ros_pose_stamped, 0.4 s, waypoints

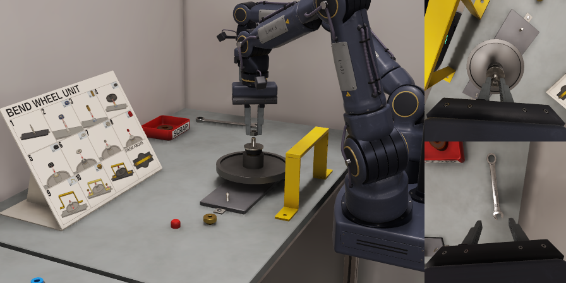R 616 -354 1010, 0 0 -100, 11 -99 0, 60. L 400 82 1008, -1 0 -100, 88 47 0, 18. Base. Camera -227 1544 1527, 43 -84 -33, -89 -45 -1
right_pose: {position: {x: 0.6164, y: -0.3536, z: 1.0098}, orientation: {x: -0.998, y: -0.056, z: 0.002, w: 0.000}}
right_gripper: {position: 0.0598}
left_pose: {position: {x: 0.3996, y: 0.0824, z: 1.0076}, orientation: {x: -0.516, y: -0.857, z: 0.000, w: 0.003}}
left_gripper: {position: 0.0181}
base: {forward: 0.0000, left: 0.0000, turn_left: 0.000}

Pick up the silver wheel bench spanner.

right_pose: {position: {x: 0.6164, y: -0.3538, z: 1.0098}, orientation: {x: -0.998, y: -0.056, z: 0.002, w: 0.000}}
left_pose: {position: {x: 0.3999, y: 0.0829, z: 0.9973}, orientation: {x: -0.516, y: -0.857, z: 0.002, w: 0.000}}
left_gripper: {position: 0.0098}
base: {forward: -0.0001, left: 0.0001, turn_left: 0.000}
